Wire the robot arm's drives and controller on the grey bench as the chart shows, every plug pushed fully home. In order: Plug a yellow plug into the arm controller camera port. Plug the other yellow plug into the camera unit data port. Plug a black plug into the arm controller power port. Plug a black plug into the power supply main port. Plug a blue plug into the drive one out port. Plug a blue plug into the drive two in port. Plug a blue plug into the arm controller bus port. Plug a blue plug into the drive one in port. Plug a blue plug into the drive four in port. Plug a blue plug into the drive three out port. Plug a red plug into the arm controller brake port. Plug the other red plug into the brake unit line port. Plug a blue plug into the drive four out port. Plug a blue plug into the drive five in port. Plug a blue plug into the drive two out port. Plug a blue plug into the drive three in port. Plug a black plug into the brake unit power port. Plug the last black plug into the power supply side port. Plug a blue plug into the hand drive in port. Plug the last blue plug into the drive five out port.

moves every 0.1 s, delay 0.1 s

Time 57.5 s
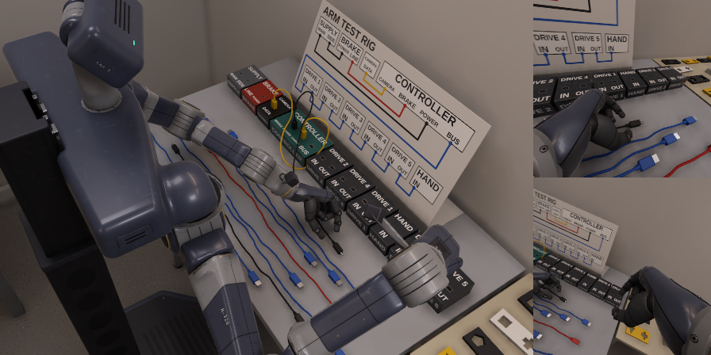C548 R561703384487593534582491557015t515526625i515568625m507543574r490540566l479539559e494709331 L533769448532574441413499451015t515474624i515432625m506456574r490459566l478461559e440746522

R503497490
R499499499
hold
hold
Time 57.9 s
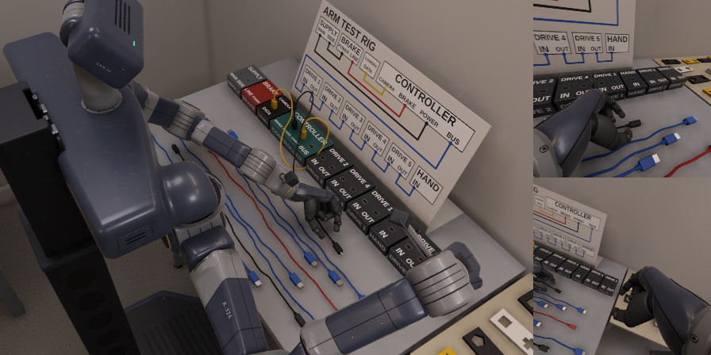C548 R564701376482594530585499553015t515526625i515568625m507543574r490540566l479539559e495703330 L533769449532574441413498451015t515474624i515432625m506456574r490459566l478461559e440746522

hold
R498500501
R498500502 L499499501
hold
R498499501
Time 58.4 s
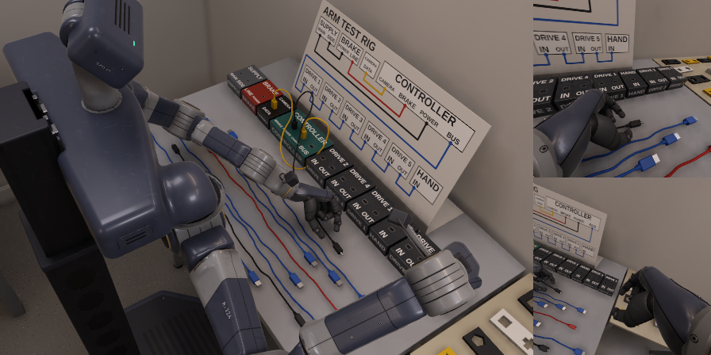C548 R564701376483594529585499553015t515526625i515568625m507543574r490540566l479539559e495703330 L533768449532574441413498451015t515474624i515432625m506456574r490459566l478461559e440746522

hold
hold
L505504493500501499500t500498500i500503500
L511508486500502499500t501490498i501511498m500500498r500500499l501500499
L511510487500502500500t500496499i500505499m500500499r500501500l501500500
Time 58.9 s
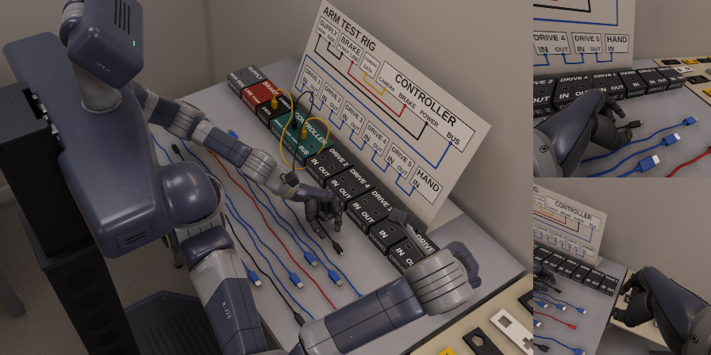C548 R564701376483594529585499553015t515526625i515568625m507543574r490540566l479539559e495704330 L534769448532574441413499451014t515474624i515433626m506456574r490459566l478461559e441746521

L507510491500502500500t501489497i502511497m500500497r500500498l500499498
L503510496t500500501i500501501m500500501r500500501l500500501e504499498
L500509499m500500502r500500501e500500499
L498506501t499504502i499499502
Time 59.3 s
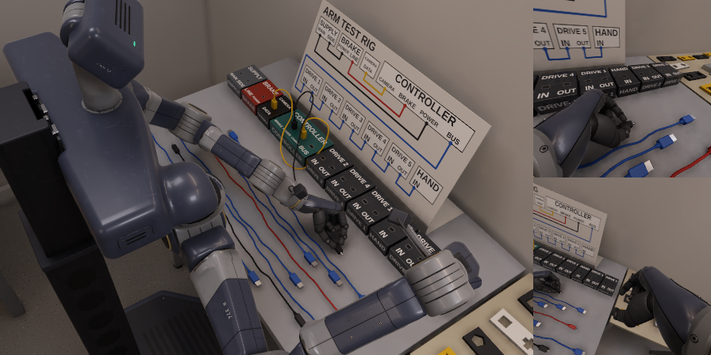C548 R564701376483594529585499553015t515526625i515568625m507543574r490540566l479539559e495704330 L538774443530574440411499454000t516464622i517444624m506456572r490460565l479461558e445745518

L498503500t500495499i501505498m500500499r500500499l500500499
Lt500491498i501509497m500500497r500500497l500500498
Lt500489497i501509497m500500497l501500497
Lt500489497i501509497m500500497r500500497
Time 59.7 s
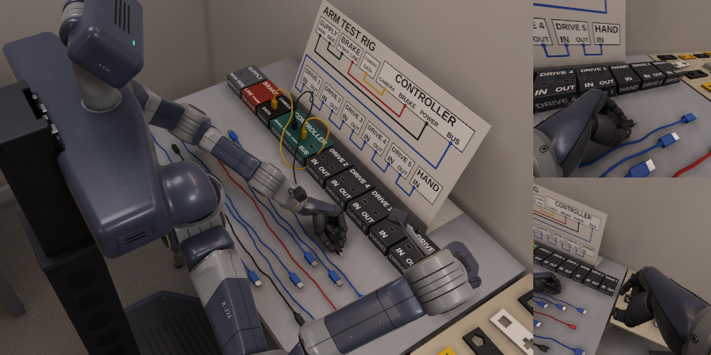C548 R564701376483594529585499553015t515526625i515568625m507543574r490540566l479539559e495703330 L538776443530574440411499454003t516467624i516443625m506456573r490460565l479461559e444746518

Lt501488497i502511497m500500497r500500497l501499497
Lm500500497r500500497
Li502511496m500500497r500500497l500500498
Lm500500497r500500497l500500498
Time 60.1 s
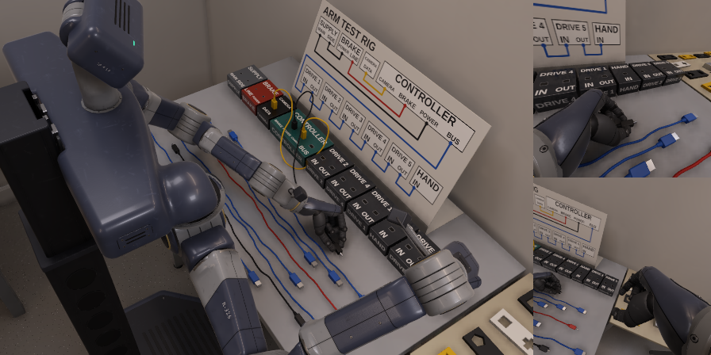C548 R564701376483594529585499553015t515526625i515568625m507543574r490540566l479539559e495703330 L538776443530574440411499454002t516466624i516443625m506456569r490460561l479460555e444746518

hold
Lt500492497i501508497m500500498l500500499
L499499500t500497499i500503499m500500501r500500501l500500501
Lt500501500i500499500
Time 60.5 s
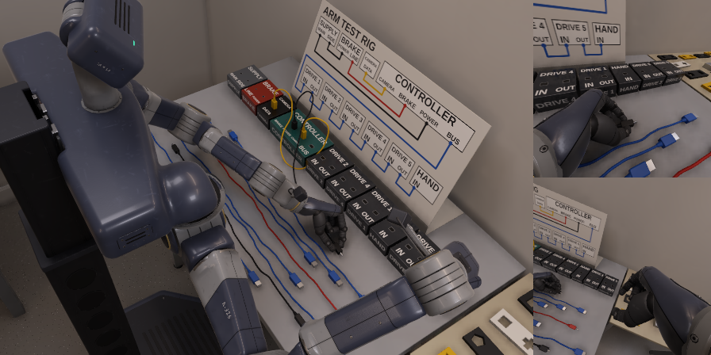C548 R564701376483594529585499553015t515526625i515568625m507543574r490540566l479539559e495703330 L538776443530574440411499454002t516466624i516443625m506456566r490460558l479460553e444746518

Lt500502500i500498500
Lt500503500i500497500
Lt500503500i500497500
Li499497500
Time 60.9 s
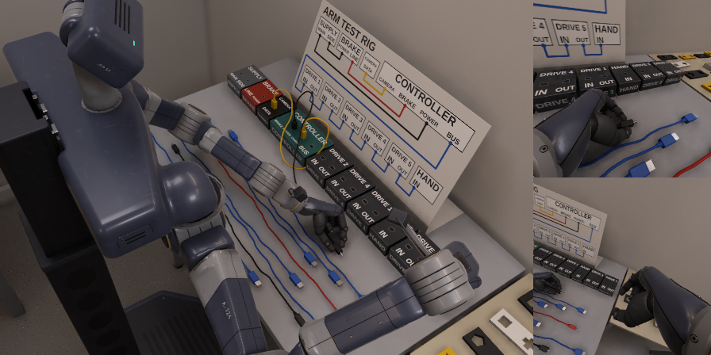C548 R564701376483594529585499553015t515526625i515568625m507543574r490540566l479539559e495703330 L538776443530574440411499454005t515468624i516440625m506456567r490460560l479460554e445746518

Lm500501503r500500502l500500502
Li500498500m500502504l500500503
Li500499500m500501504r500500502l500500503
Li500499500r500500502
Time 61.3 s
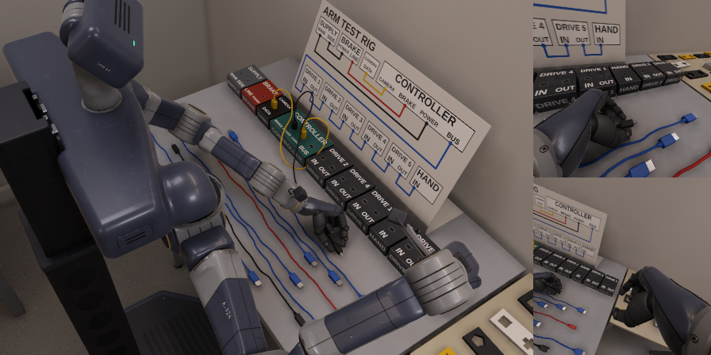C548 R564701376483594529585499553015t515526625i515568625m507543574r490540566l479539559e495703330 L538776443530574440411499454008t515470624i515437625m506457570r491460561l478460556e445746518

Lm500500502r500500502l500500502
Lt500496500i500503500m500499503r500500504l501501502
Lt500495500i500504500
Li500504500
Lt499496500i500505500
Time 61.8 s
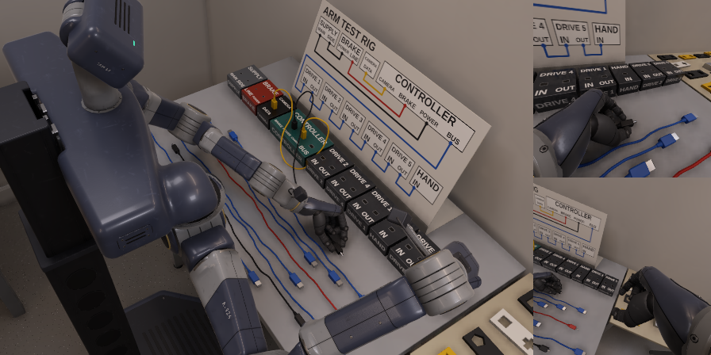C548 R564701376483594529585499553015t515526625i515568625m507543574r490540566l479539559e495703330 L538776443530574440411499454004t515467624i516439625m507457574r491460566l479461559e445746518

Lt499500500
Lt500495498i501505498m500500499r500500499
Lt502485494i503514494m500500497r500500498l500499498
Lt503475490i504522490r500500497l500500497
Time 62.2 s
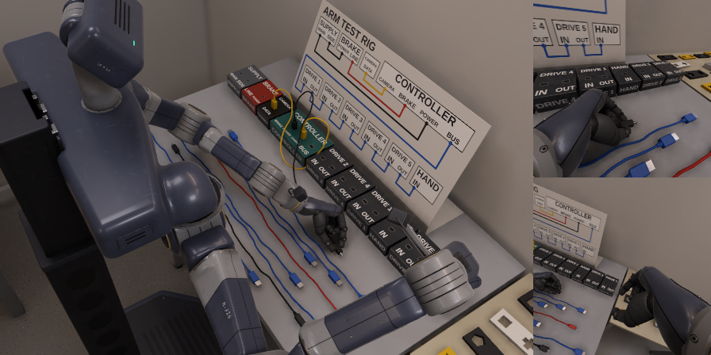C548 R564701376483594529585499553015t515526625i515568625m507543574r490540566l479539559e495703330 L538776443530574440411499454002t515466624i516442625m507456574r491460566l479461559e445746518

Lt502478491i503521491m500500497r500500497l501500497
Lt501487496i500513495m500500497r500500497l501500497
Lt503491498i495510496m500500497r500500497
L499499501t506491497i492511495m500500497r499500497l500500498
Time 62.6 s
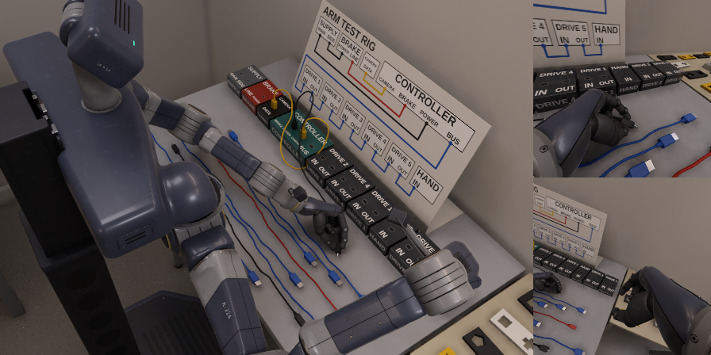C548 R564701376483594529585499553015t515526625i515568625m507543574r490540566l479539559e495703330 L538775443530574440411499454000t512463623i522442625m507456570r491460562l479461555e445746518

Lt507487496i500515494m500500497r499500497l500500498
Lt505489496i501510496m500500497l500500498
Lt502489497i501509497m500500497r500499498l500499498
Lm500500497
